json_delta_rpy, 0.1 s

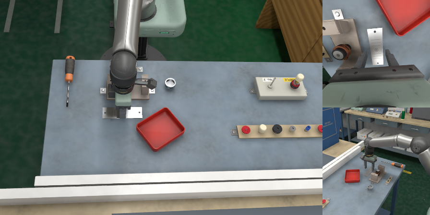R 643 -83 38, 0 0 -100, 100 0 0, 54. Base. Camera 1269 -106 1067, -51 13 -85, 7 99 10

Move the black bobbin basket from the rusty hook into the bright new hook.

{"arm": {"position": {"x": -6.7, "y": 0.3, "z": 18.2}, "rotation": {"roll": 0.3, "pitch": -1.2, "yaw": -1.0}}}
